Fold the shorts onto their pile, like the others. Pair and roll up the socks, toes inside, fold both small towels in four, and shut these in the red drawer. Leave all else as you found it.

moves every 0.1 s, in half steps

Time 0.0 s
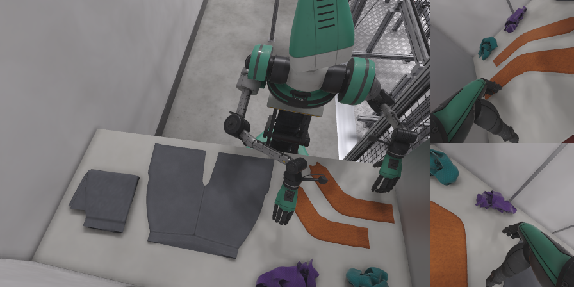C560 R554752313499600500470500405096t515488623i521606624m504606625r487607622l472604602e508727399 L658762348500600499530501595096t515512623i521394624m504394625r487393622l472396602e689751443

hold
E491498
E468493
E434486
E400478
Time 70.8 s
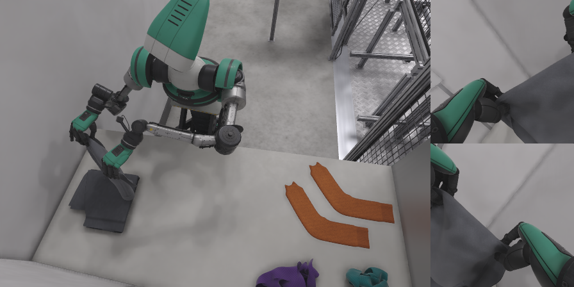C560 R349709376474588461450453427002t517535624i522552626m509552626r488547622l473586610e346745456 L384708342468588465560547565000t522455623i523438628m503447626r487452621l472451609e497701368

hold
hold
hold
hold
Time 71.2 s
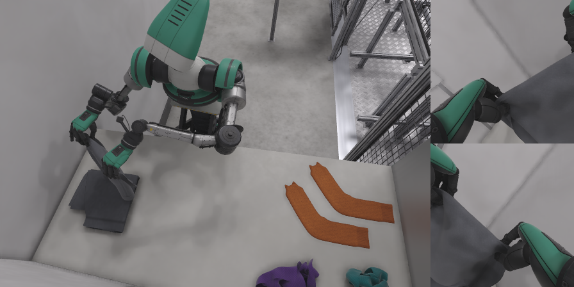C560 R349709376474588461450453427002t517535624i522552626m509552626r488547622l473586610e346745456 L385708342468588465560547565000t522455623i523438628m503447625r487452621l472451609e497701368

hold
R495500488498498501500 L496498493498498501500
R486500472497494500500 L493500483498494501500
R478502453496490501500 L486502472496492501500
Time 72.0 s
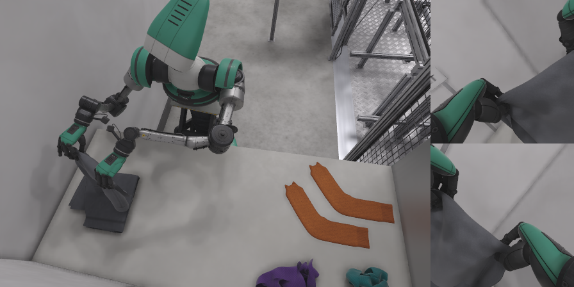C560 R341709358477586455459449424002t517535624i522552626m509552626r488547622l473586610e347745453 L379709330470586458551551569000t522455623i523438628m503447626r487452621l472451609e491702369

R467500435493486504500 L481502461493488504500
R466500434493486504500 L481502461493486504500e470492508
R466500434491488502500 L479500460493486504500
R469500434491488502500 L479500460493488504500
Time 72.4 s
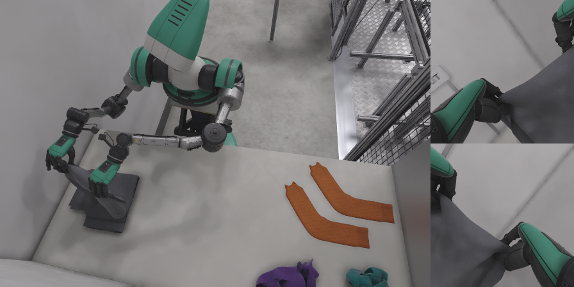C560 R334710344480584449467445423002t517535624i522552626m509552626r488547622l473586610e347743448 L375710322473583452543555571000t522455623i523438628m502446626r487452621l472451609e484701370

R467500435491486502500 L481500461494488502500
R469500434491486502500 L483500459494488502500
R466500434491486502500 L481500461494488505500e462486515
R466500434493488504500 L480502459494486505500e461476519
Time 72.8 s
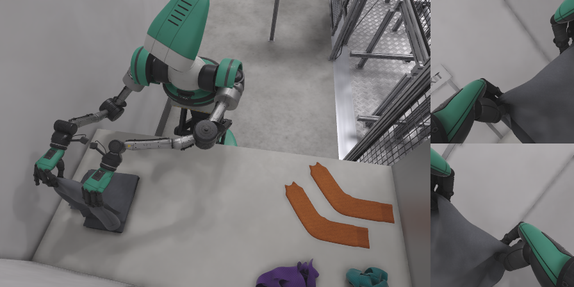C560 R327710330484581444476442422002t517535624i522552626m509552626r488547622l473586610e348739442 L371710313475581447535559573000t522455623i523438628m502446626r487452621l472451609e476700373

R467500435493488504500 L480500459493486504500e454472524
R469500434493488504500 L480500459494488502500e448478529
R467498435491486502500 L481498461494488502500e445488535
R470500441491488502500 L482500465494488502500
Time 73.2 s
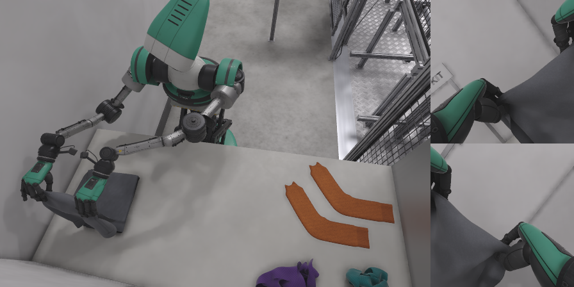C560 R321711318488579440483439423002t517535624i522552626m509552626r488547622l473586610e349733434 L367711305479579442529561574000t522455623i523438628m502446626r487452621l472451609e466695379

R475500450493490501500 L484498469494490505500
R483498462494492502500 L489498478495492504500
R488496474 L494498487497494503500
L498498494
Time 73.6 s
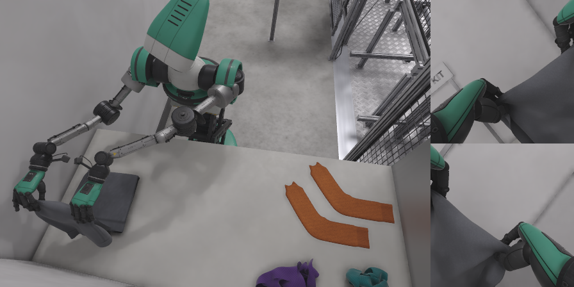C560 R316711309491577437488436424002t517535624i522552626m509552626r488547622l473586610e350727428 L364711299481577439523564574000t522455623i523438628m502446626r487452621l472451609e455696388

R499494496
hold
R501498502
hold
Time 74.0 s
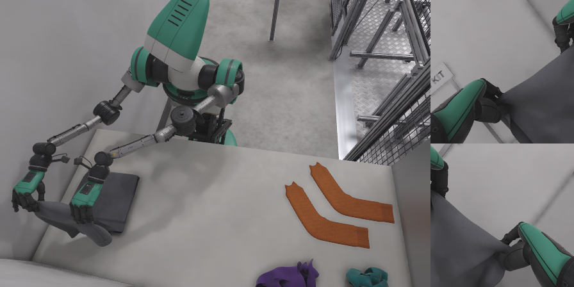C560 R316711309490577437488436424002t517535624i522552626m509552626r488547622l473586610e350727428 L364711299481577439523564573000t522455623i523438628m502446626r487452621l472451609e454696389

hold
hold
hold
R501496502 L501496502
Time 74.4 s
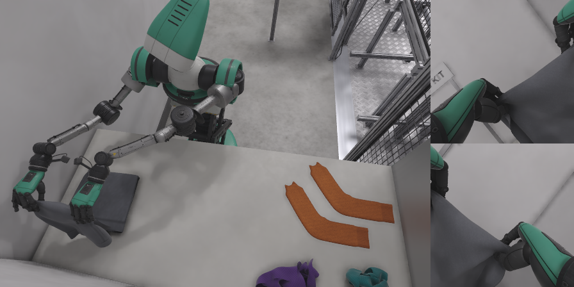C560 R316711309490577437488436424002t517535624i522552626m509552626r488547622l473586610e350727428 L364711299481577439523564573000t522455623i523438628m502446626r487452621l472451609e454696389

R501494502500498500500
L500496503
hold
hold
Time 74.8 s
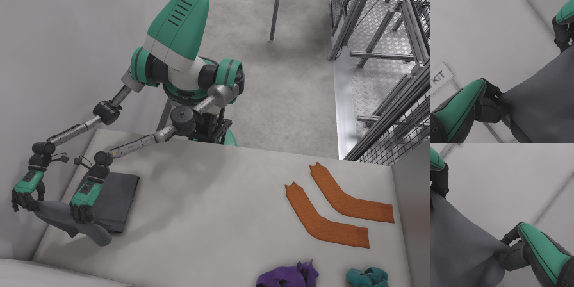C560 R316711309491577436489436424002t517535624i522552626m509552626r488547622l473586610e350726428 L364711299481577439523564573000t522455623i523438628m502446626r487452621l472451609e454695389

hold
hold
hold
hold
hold
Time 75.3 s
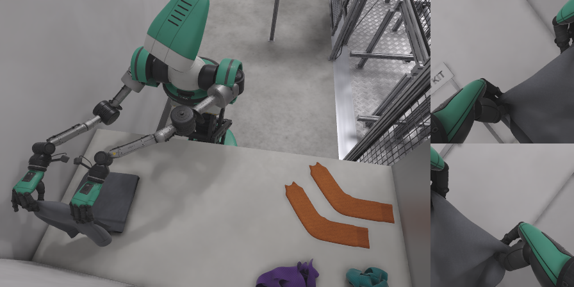C560 R316711309491577436489436424002t517535624i522552626m509552626r488547622l473586610e350726428 L364710299481577439523564573000t522455623i523438628m502446626r487452621l472451609e454695389

hold
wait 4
R500506503 L501504502
R500516503503500500500 L503514503502500499500
R500526506 L504526505503500497500
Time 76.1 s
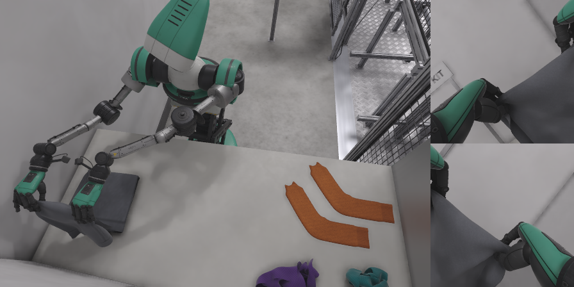C560 R316713309491577437489437423002t517535624i522552626m509552626r488547622l473586610e350727428 L365713299481577440523563574000t522455623i523438628m502446626r487452621l472451609e455696388

R501532507506502500500 L502532506504500499500
R502536511507502499500 L504536510504500499500
R505534514506500498500 L508534515506500498500
R506532519504498499500 L509532519506500498500
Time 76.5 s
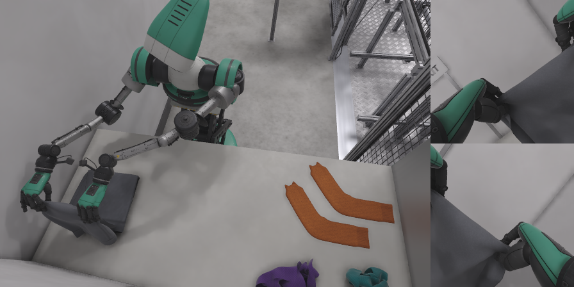C560 R317721312491580441488440421002t517535624i522552626m509552626r488547622l473586610e350730430 L366720302482580442524560576000t522455623i523438628m502446626r487452621l472451609e457699386

R508530522506500500500 L508532522506500498500
R508530525506500500500 L507530523504500499500
R508528525506500498500 L508528525504500499500
R508530525506500498500 L508528525506500498500e519506486
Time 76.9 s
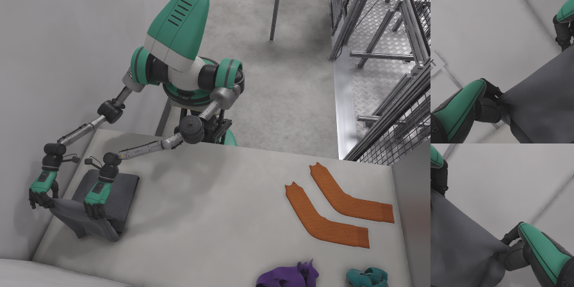C560 R318727316492582444487443419002t517535624i522552626m509552626r488547622l473586610e349735435 L367727307483582445525557578000t522455623i523438628m502446626r487452621l472451609e462702382

R508528525504500499500 L508528525506500498500e516504488
R508530527506500500500 L508526525504500499500
R508526527 L508528527504500499500
R508524525504498499500 L507524526
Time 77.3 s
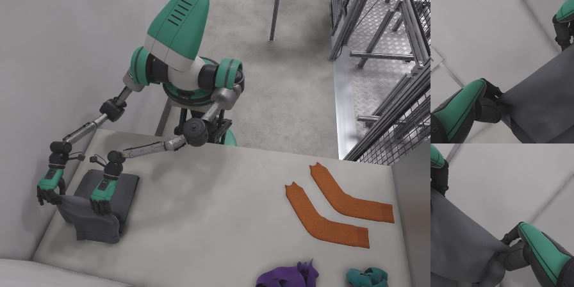C560 R320733322491584446487445417002t517535624i522552626m509552626r488547622l473586610e349739441 L369733312484584448526555580000t522455623i523438628m502446626r487452621l472451609e466704379

R507520520 L506520522503500500500
R505516517503500500500 L506514516503498500500
R503512513 L505510512
R501504507502500499500 L501504507502500499500
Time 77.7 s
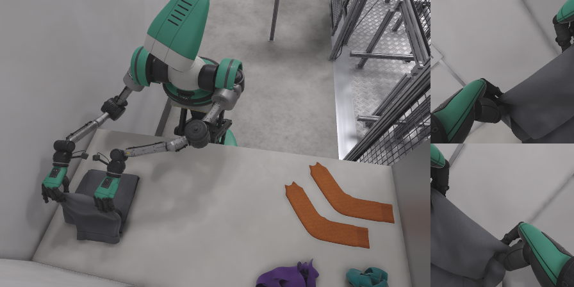C560 R321737325492585447488447416002t517535624i522552626m509552626r488547622l473586610e348742445 L370736315484584449525554581000t522455623i523438628m502446626r487452621l472451609e468706378

hold
hold
hold
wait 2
R502504506 L501504507
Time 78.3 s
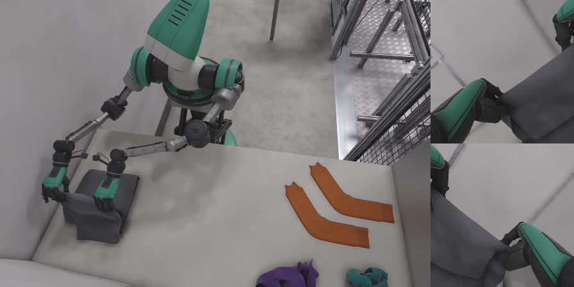C560 R321737325492585448487447416002t517535624i522552626m509552626r488547622l473586610e348742445 L369736315485585449525553581000t522455623i523438628m502446626r487452621l472451609e467706378

R505510512 L503510513
R507516520 L506518522
R508522527 L507520529501500502500
R508524530 L508522530
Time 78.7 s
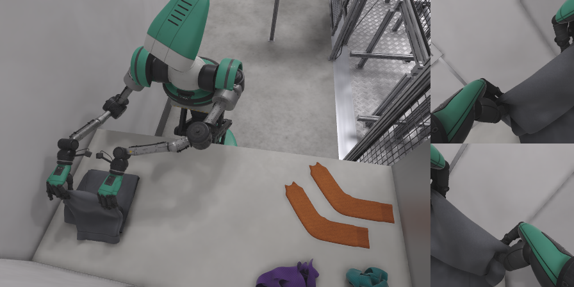C560 R322741330492585448488447416002t517535624i522552626m509552626r488547622l473586610e348744449 L370740320484585449525553581000t522455623i523438628m502446626r487452621l472451609e469708378

R508524530 L508524530
R508524527 L507526529e510508496
R508526527 L505524530e507506496
R507524529 L505522530e509506498
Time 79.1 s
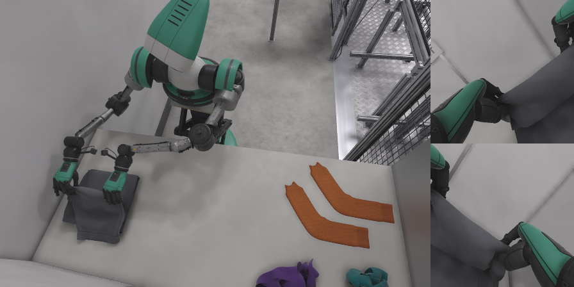C560 R324746335492585447488447416002t517535624i522552626m509552626r488547622l473586610e348748456 L372745326484585449525553581000t522455623i523438628m502446626r487452621l472451609e471710377

R508524530 L506524532
R506522532 L508522530
R506524532 L506524532e510526502
R507524529 L506524532e508534503
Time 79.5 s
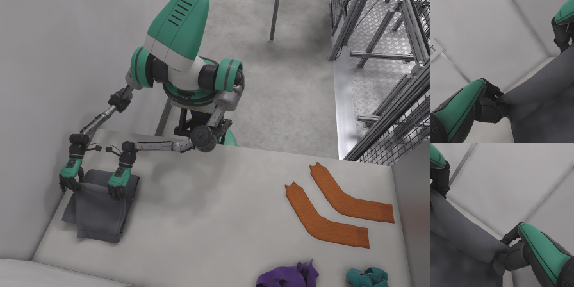C560 R325751342492585447488447416002t517535624i522552626m509552626r488547622l473586610e349750464 L373750332484585449525553581000t522455623i523438628m502446626r487452621l472451609e473713377

R507524529 L507524529e508530503
R507524529 L507524529e505520503
R506522532 L506524532
R506522532 L506522534
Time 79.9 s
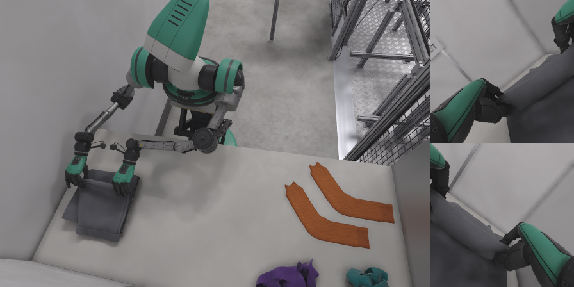C560 R326756348492585447488447416002t517535624i522552626m509552626r488547622l473586610e350752471 L374756338484585449525553581000t522455623i523438628m502446626r487452621l472451609e474718377

R506522532 L506522534e505526506
R506522532 L506522532e508534509
R505522533 L506522534
R508518533 L506518534
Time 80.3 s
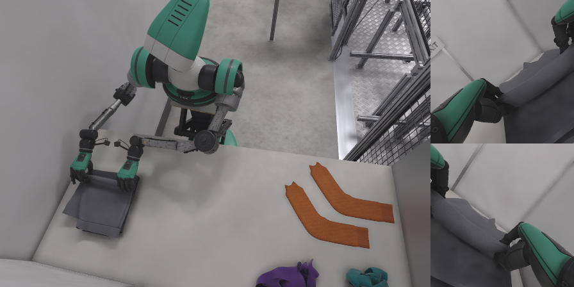C560 R328761354492585447488447416002t517535624i522552626m509552626r488547622l473586610e352754478 L376760345484585449525553581000t522455623i523438628m502446626r487452621l472451609e475724379

R506518534 L506518534
R506518532 L506516532
R505518527 L507514529e505522509
R506516522 L504512523e505526509
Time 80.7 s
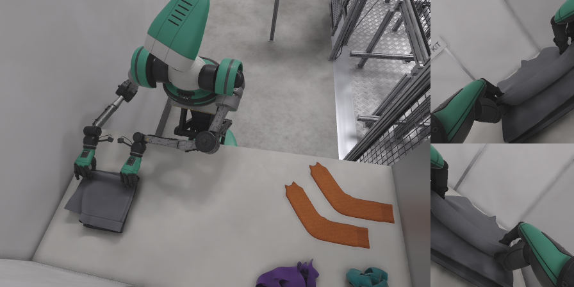C560 R329763360492584446488446417003t517534624i522552626m509552626r488547622l473586610e353754485 L377763351484584449525554581000t522455623i523437628m502445626r487452621l472451609e475727380

R503516516 L502512517e505522509
Le502514506
hold
R500514503
hold
